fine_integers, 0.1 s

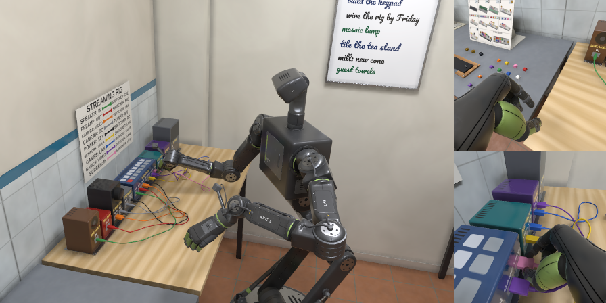R 475 -573 855, 49 -36 -79, -57 -82 3, 4, tips 11 35 123, 15 64 126, 7 45 62, -10 43 56, -22 42 51. L 473 217 981, 16 -46 -87, -95 -31 -1, 10, tips 15 -29 124, 15 -65 126, 6 -43 74, -10 -40 66, -21 -39 59. Base. Camera 724 1288 1826, -29 -86 -42, -95 30 4
47500,-57329,85462,26633,-8205,8865,432,1126,3495,12292,1500,6382,12589,662,4472,6247,-1014,4313,5588,-2221,4225,5110,47322,21686,98112,22528,-16427,5942,1019,1512,-2889,12395,1525,-6475,12592,607,-4341,7393,-993,-4032,6593,-2150,-3872,5925,0,0,0

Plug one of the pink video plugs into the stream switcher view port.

47830,-57458,85464,26645,-8109,8946,0,1276,4345,12042,1650,5382,12289,655,4458,6289,-1019,4361,5523,-2185,4230,5115,47363,21660,98095,22536,-16432,5929,980,1442,-2948,12400,1511,-6451,12588,586,-4276,7337,-995,-4027,6514,-2127,-3863,5921,-1,-1,0
